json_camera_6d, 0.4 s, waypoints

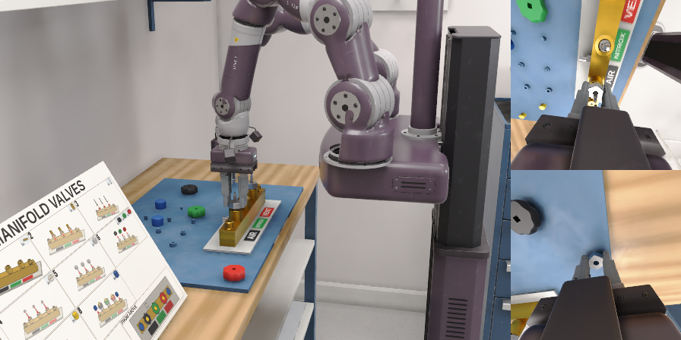R -75 25 1800, 2 96 29, 24 -29 93, 27. L -45 69 1423, 2 95 30, 97 6 -24, 27. Base. Camera 590, -2 -95 -30
{"right": {"position": [-0.075, 0.025, 1.800], "rotation": [-0.972, -0.051, 0.231, 0.235, -0.290, 0.928], "gripper": 0.027}, "left": {"position": [-0.045, 0.069, 1.423], "rotation": [0.244, -0.296, 0.924, 0.970, 0.056, -0.238], "gripper": 0.027}, "base": [0.000, 0.000, 0.000]}

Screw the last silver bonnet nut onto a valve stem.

{"right": {"position": [-0.075, 0.025, 1.800], "rotation": [-0.972, -0.052, 0.230, 0.235, -0.291, 0.927], "gripper": 0.023}, "left": {"position": [-0.045, 0.071, 1.422], "rotation": [0.939, -0.121, 0.320, 0.342, 0.272, -0.899], "gripper": 0.021}, "base": [0.000, 0.000, 0.000]}
